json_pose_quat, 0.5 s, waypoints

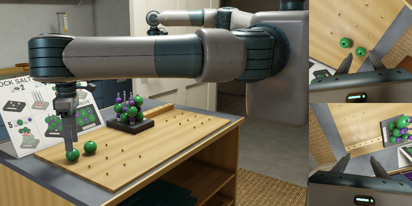R 750 -259 215, 0 0 -100, 42 91 0, 80. L 638 339 79, 0 0 -100, -64 76 0, 64. Base. Camera -219 942 502, 61 -75 -27, -78 -63 -2
{"right": {"position": [0.750, -0.259, 0.215], "rotation": [0.000, 0.217, 0.976, 0.000], "gripper": 0.080}, "left": {"position": [0.638, 0.339, 0.079], "rotation": [0.001, -0.343, 0.939, -0.002], "gripper": 0.064}, "base": [0.000, 0.000, 0.000]}

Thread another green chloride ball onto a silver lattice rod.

{"right": {"rotation": [0.000, 0.217, 0.976, 0.001]}, "left": {"position": [0.638, 0.338, 0.040]}}
